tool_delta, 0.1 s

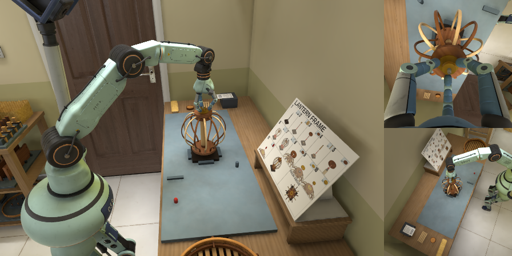R 31 550 1096, -1 100 2, -98 -2 20, 37, tips 0 -27 146, 23 13 146, -23 13 147. Base. Camera 851, -2 52 86, 100 5 0

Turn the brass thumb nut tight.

R499500500499501447499t500502500i498499500m503498500 B500500500
